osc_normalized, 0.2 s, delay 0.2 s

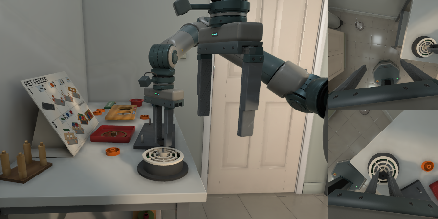R 571 -314 98, -1 0 -100, 42 -91 -1, 30. L 562 -12 248, 0 0 -100, 0 -100 0, 128. Camera 816 370 366, -33 -92 -22, -94 34 1

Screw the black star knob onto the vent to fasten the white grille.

[-0.001, 0.000, -0.038, 0.000, 0.000, 0.000, 0.69, 0.000, 0.000, 0.000, 0.000, 0.000, 0.000, -1.00]
